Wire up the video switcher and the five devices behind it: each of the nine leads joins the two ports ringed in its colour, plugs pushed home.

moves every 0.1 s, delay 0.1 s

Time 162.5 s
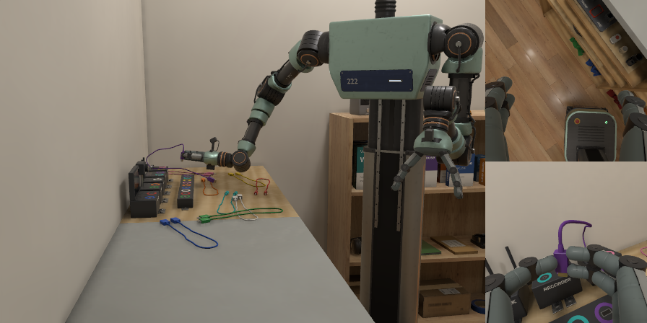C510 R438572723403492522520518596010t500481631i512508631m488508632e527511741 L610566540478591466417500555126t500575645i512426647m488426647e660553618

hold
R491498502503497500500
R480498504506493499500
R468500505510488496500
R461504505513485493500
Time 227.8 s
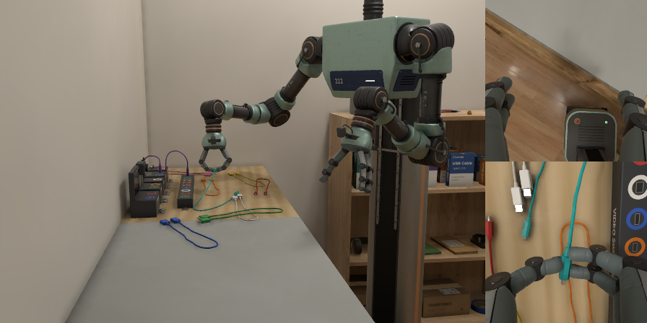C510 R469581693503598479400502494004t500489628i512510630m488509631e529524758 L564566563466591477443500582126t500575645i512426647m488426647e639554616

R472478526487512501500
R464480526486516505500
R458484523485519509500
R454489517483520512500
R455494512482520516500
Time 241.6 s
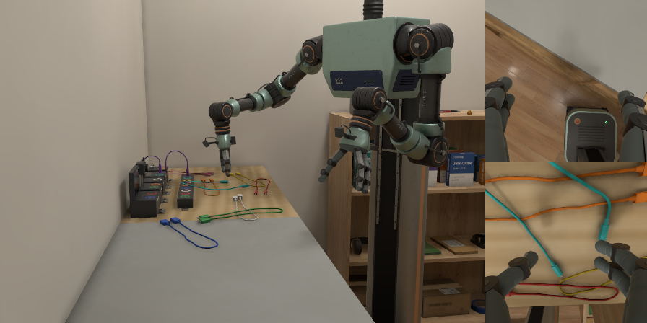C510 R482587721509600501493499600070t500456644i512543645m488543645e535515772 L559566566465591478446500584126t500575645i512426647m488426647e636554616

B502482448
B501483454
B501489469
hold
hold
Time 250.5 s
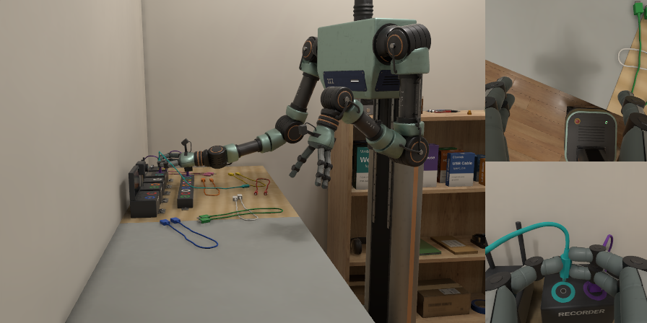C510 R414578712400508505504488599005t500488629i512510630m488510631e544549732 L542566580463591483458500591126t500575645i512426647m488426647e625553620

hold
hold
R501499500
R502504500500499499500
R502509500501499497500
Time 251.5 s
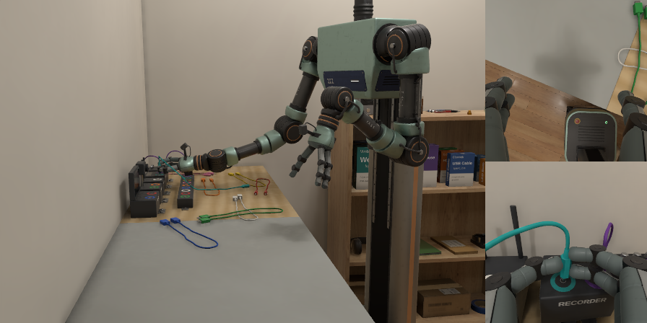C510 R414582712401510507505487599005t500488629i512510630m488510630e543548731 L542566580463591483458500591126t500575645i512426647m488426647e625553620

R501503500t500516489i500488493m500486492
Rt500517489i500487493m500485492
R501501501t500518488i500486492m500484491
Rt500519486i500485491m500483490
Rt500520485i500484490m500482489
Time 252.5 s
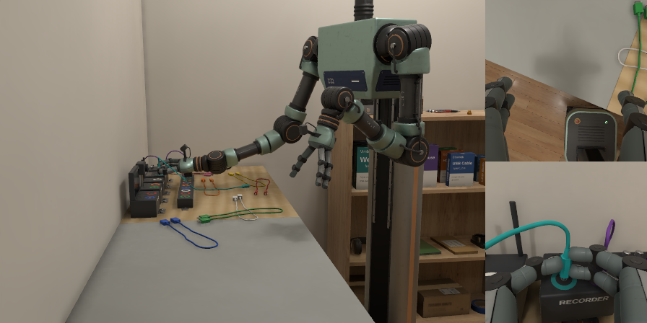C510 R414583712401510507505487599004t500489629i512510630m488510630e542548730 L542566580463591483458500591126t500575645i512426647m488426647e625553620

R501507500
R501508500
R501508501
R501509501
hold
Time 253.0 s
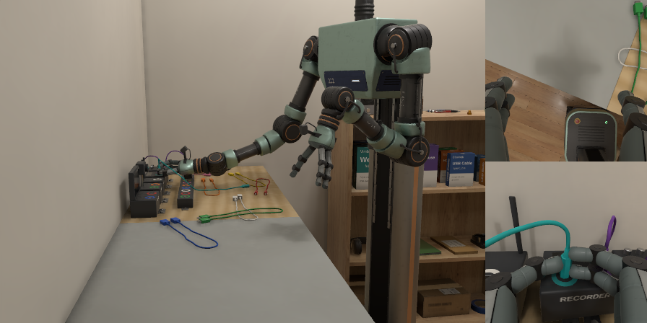C510 R414585712401509507505487599004t500489629i512510630m488510630e541548729 L542566580463591483458500591126t500575645i512426647m488426647e625553620

hold
hold
R501504501
R501500500
R500498500
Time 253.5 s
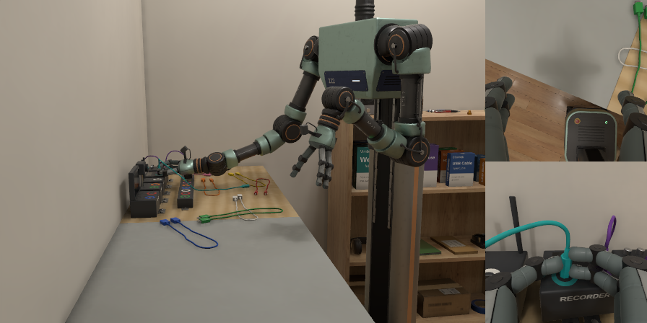C510 R414585712401510507505487599004t500489629i512510630m488510630e542548729 L542566580463591483458500591126t500575645i512426647m488426647e625554620

R501497500
hold
Rt500519486i500485491m500483490
Rt500518488i500486492m500484491
R500497500
Rt500518486m500483490
Rt500513490i500491494m500489493
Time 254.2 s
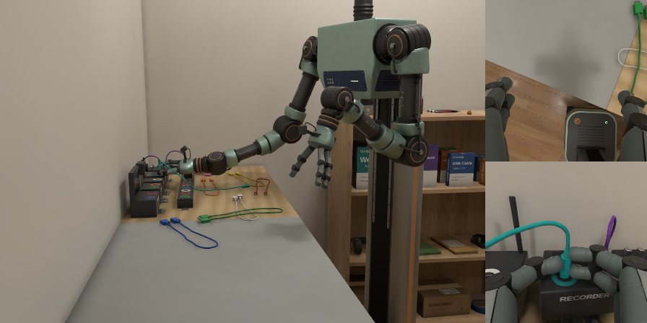C510 R414585712401511506505487599004t500489629i512510630m488510630e542548730 L542566580463591483458500591126t500575645i512426647m488426647e625554620

R500498500t500501497i500500498m500500498
R501498500t500493500i500507500m500508500
R502498500t500492501i500508501m500509500
R506498500t500492501i500508501m500509501
R510498500501499500500t500496501i500504501m500505501
R516495499t500499500i500501500m500501500
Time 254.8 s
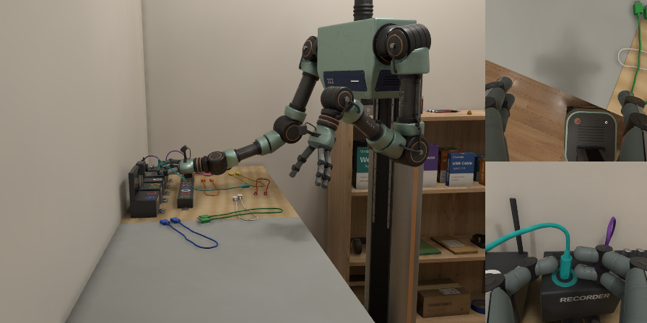C510 R415584712401510506505487599022t500480629i512519630m488519630e544549731 L542566580463591483458500591126t500575645i512426647m488426647e625553620

R520491499500499500500
R517491500499495501500t500501500m500499500
R512491502499490501500
R513489503500483500500
R518486504500477498500
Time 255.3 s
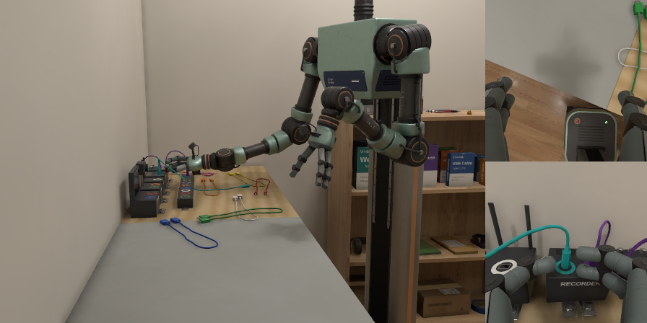C510 R422580712401510496494487599022t500480630i512519630m488519631e553550741 L542566580463591483458500591126t500575645i512426647m488426647e625553620

R524485505502473494500
R528483504504471491500
R525485501504476491500
R517491500504486493500
R512495499504491494500
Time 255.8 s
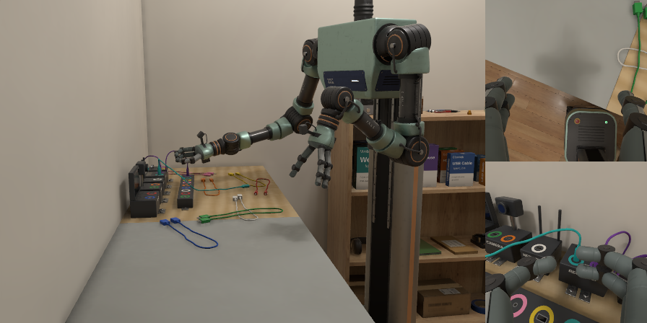C510 R434574713414523455451486586021t500480630i512519630m488519631e556539768 L542566580463591483458500591126t500575645i512426647m488426647e625554620

R510495499504493494500
R511495501504492494500
R513494501504491493500
R520494501507488488500
R530494501513484481500
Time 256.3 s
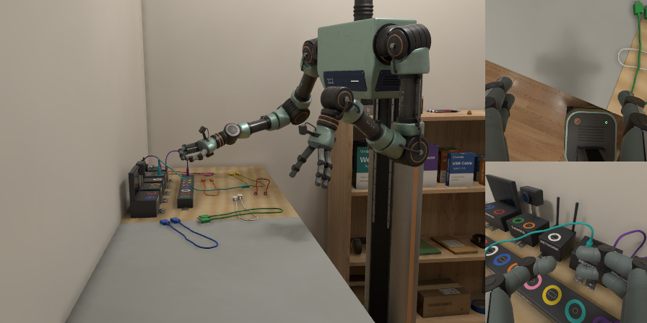C510 R440573712425536445437487577021t500480630i512519630m488519631e553529779 L542566580463591483458500591126t500575645i512426647m488426647e625554620

R540495501518483476500
R544497501520487474500
R550500502521491474500
R554504504522496474500
R556508507522501475500
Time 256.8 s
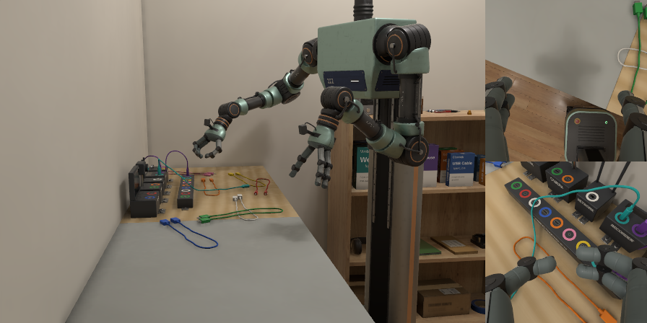C510 R463574714464580452418497557021t500480630i512519630m488519631e545508791 L542566580463591483458500591126t500575645i512426647m488426647e625553620

R555511508520505478500
R553516507518509480500
R548521505516512483500
R541525503515514485500
R533527502513515487500
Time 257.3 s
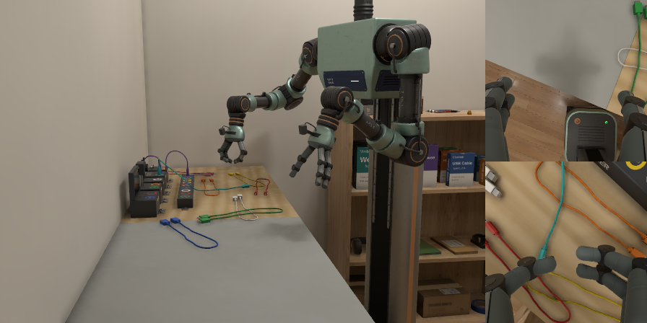C510 R490583719492598485428505569021t500480630i512519630m488519631e553527781 L542566580463591483458500591126t500575645i512426647m488426647e625554620

R525526500512514489500
R517523499510512491500
R512518499508509494500
R508513499506506496500
R505507499504503498500
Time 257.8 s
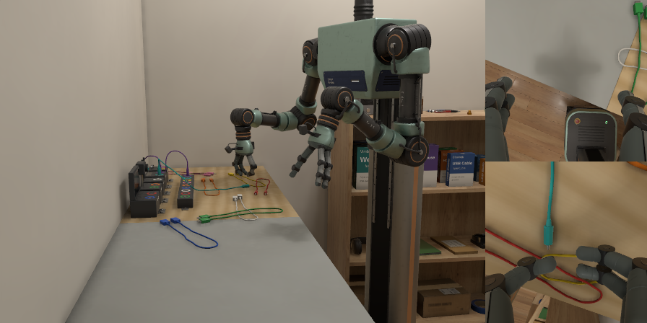C510 R500595720506600503445501584021t500480630i512519630m488519631e562543762 L542566580463591483458500591126t500575645i512426647m488426647e625553620

hold
hold
R500492498500501500500
R500486494500503500500
R500489486500508500500
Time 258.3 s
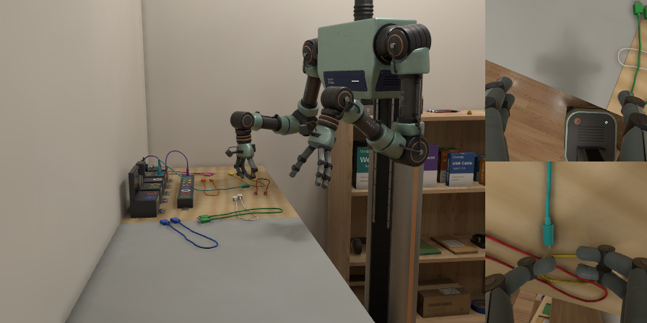C510 R501594719508600505448500585021t500480630i512519630m488519631e561544760 L542566580463591483458500591126t500575645i512426647m488426647e625553620

R501497481500511500500
R501506484499510500500
R501510492500506500500
R501508498
hold
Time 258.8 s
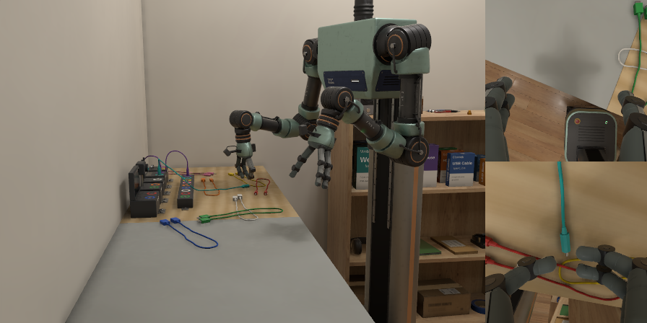C510 R501596712509600504461500592021t500480630i512519630m488519631e563548751 L542566580463591483458500591126t500575645i512426647m488426647e625554620

hold
hold
R497505496499497500500
R493510493499495500500
R494511494500496500500
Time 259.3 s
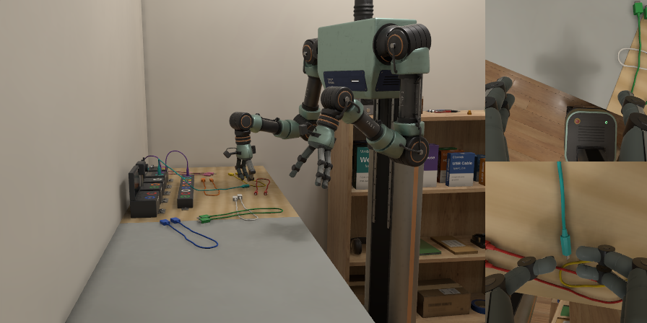C510 R500598712509600503458501591021t500480630i512519630m488519631e562549748 L542566580463591483458500591126t500575645i512426647m488426647e625554620

R499508498
R501504500
R502502500
R502502497500503500500
R504502494500506500500
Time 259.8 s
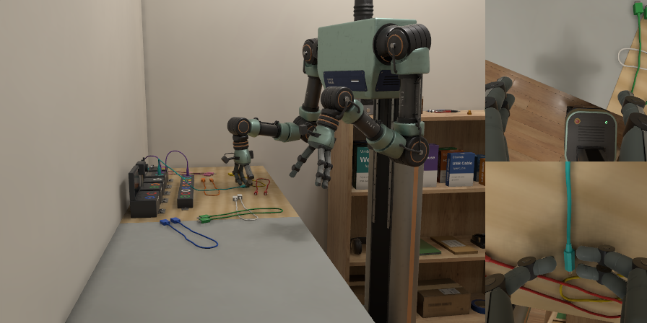C510 R499601710509600504456500590021t500480630i512519630m488519631e563550746 L542566580463591483458500591126t500575645i512426647m488426647e625553620

R504502492500507500500
R505502492500507501500
R504502492500507501500
R505502492500508500500
R504503492500508500500
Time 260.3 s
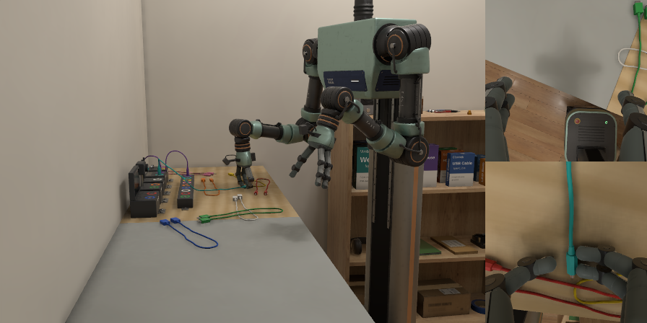C510 R500603706509600503468500595021t500480630i512519630m488519631e566552741 L542566580463591483458500591126t500575645i512426647m488426647e625553620

R504503493500506500500
hold
R501501500i500500501
hold
Ri500500502
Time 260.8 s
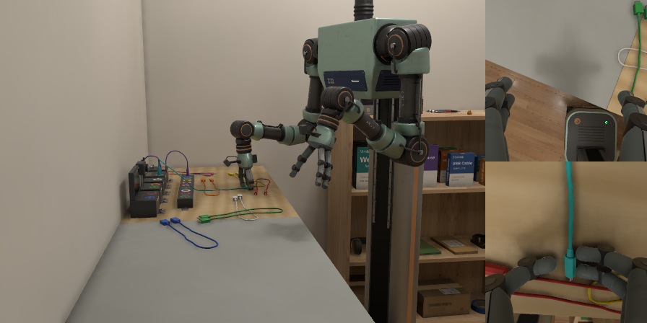C510 R501604704509600502475500597021t500481629i512518629m488519631e566552739 L542566580463591483458500591126t500575645i512426647m488426647e625553620

hold
Ri500501502
Rt500504500i500497502m500496500
Rt500505500i500496501m500495500
Ri500496501m500495500
Rt500504500i500496501m500495500
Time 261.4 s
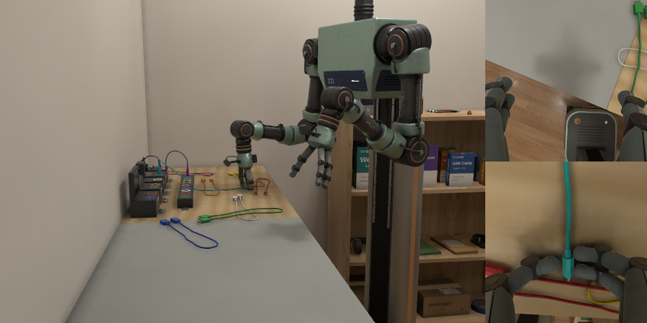C510 R501604704509600502475500597013t500485629i512514630m488515631e566552739 L542566580463591483458500591126t500575645i512426647m488426647e625554620

Ri500496501m500495500
Rt500501500i500496501m500495500
Rt500499499i500501500m500499499
Rt500501498i500500499m500499498
Rt500504497i500499499m500498498
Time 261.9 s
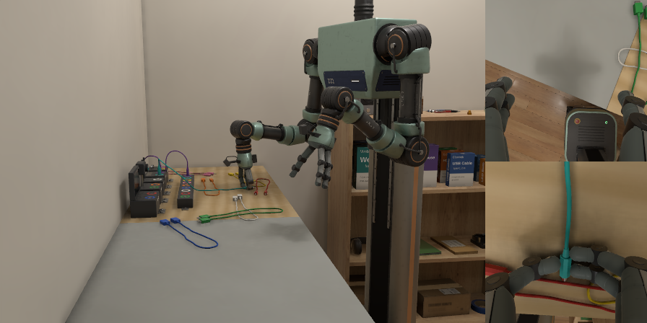C510 R501604704509600502475500597010t500485629i512512629m488511630e566552739 L542566580463591483458500591126t500575645i512426647m488426647e625554620

Rt500504498
Ri500498500m500497499
R501497501
R501494501t500503499i500497500
R501490501
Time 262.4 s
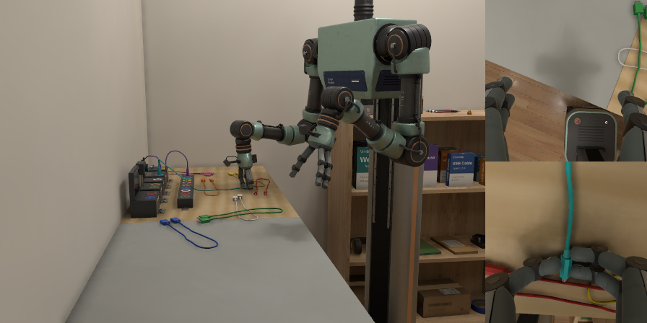C510 R501603704509600502475500597008t500487628i512512630m488511630e566552740 L542566580463591483458500591126t500575645i512426647m488426647e625554620

R501489500t500502500i500498500m500498499
R501492500
hold
Rm500497499
hold
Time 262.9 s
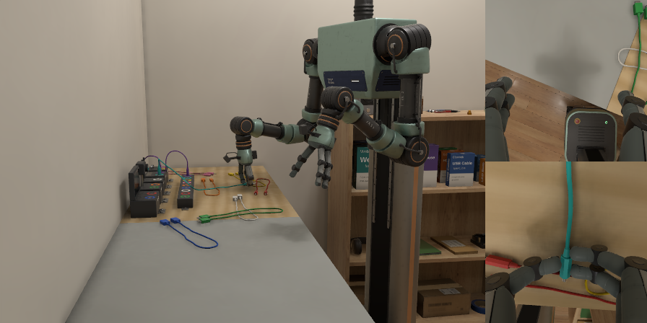C510 R501600704509600502475500597008t500486629i512512630m488511630e566552740 L542566580463591483458500591126t500575645i512426647m488426647e625554620

R501498500499499500500t500504498i500496498m500496498
R500494501497497502500t500509495i500493496m500493496
R498489503494495504500t500514492i500489494m500489494
R495482505491493506500t500514491i500488493m500488493
R493477506489491508500i500488494m500487493
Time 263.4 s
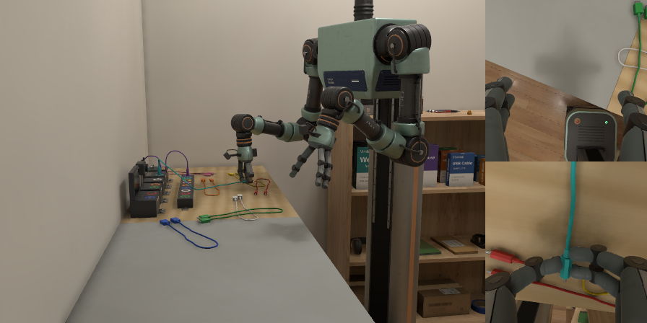C510 R500596705504600495468506595005t500488628i512511629m488511630e565549749 L542566580463591483458500591126t500575645i512426647m488426647e625554620

R489474508488488510500t500513491
R485473509488486511500
R481474511490486511500t500514491m500486493
R478477511491487511500t500516489i500486492m500485491
R473479512492488512500t500514491i500487493m500486492
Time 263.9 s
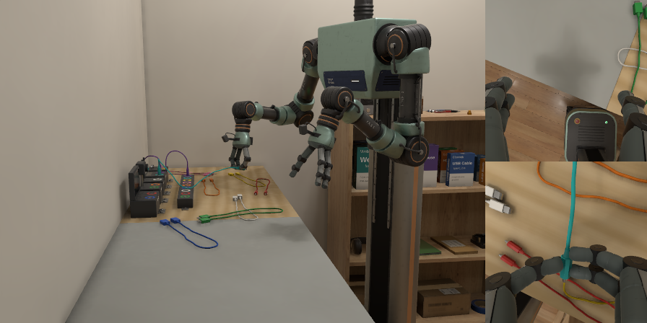C510 R491583710489596476445515582005t500489628i512511630m488510630e555531778 L542566580463591483458500591126t500575645i512426647m488426647e625554619

R469482513492488513500
R465484513492489515500
R460486512490490518500
R458489510488493520500t500516489i500486492m500484491
R457492509486496523500t500515491i500487493m500486492
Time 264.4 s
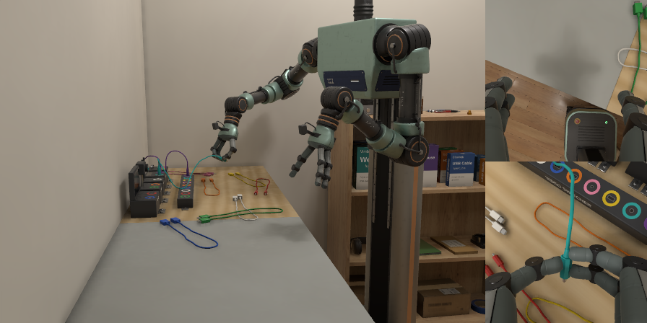C510 R471575716469585457428509568005t500489628i512511630m488510630e544503793 L542566580463591483458500591126t500575645i512426647m488426647e625554619

R461495509485500525500t500516489i500486492m500485491
R465497510485504526500t500518487i500484490m500483489
R474500510486508524500t500519486i500483490m500482489
R482502508488510522500
R487502506491509517500
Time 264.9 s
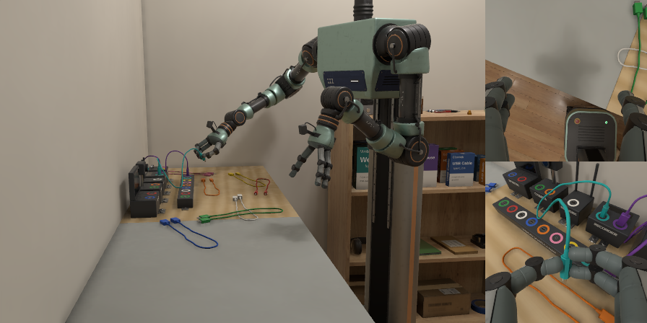C510 R453574720436552444432495573004t500489628i512510630m488510630e552510792 L542566580463591483458500591126t500575645i512426647m488426647e625554620

R493501503495507511500t500518488i500484491m500483490
R497501501497505506500t500515490i500487492m500486492
R498501500498504504500t500514491i500488493
R498500500498504504500
R499499500498503504500
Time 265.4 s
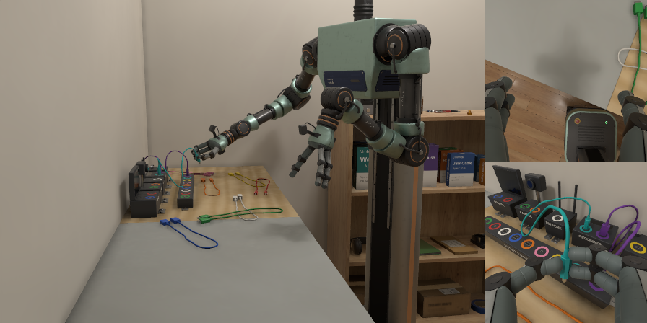C510 R450575721425539447440492580005t500488629i512510630m488510631e558519788 L542566580463591483458500591126t500575645i512426647m488426647e625554619

R499499500498503504500
R499499500498503504500
R499501501499504504500
R498501502499504504500
R498500501499504504500
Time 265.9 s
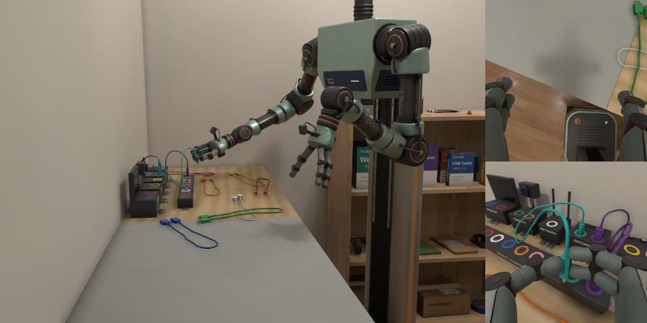C510 R449575722419532451445491583005t500488629i512510630m488510631e561524785 L542566580463591483458500591126t500575645i512426647m488426647e625554620

R496501500497508507500
R492505500495516511500
R489509499495523514500
R488512498497526513500
R489513497499526510500t500515490i500487492
